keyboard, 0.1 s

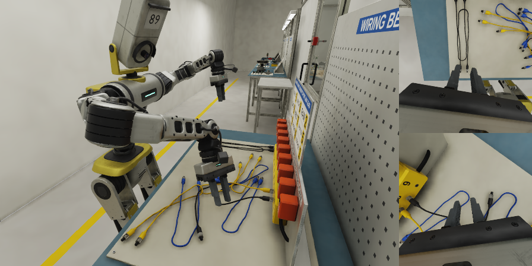R 70 430 530, 24 90 -35, -84 1 -55, 24. L 115 268 1119, 17 98 -10, -50 0 -87, 24. Base. Camera 530, 0 38 92, 100 0 0

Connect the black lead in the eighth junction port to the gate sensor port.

R> a18 s8 e5
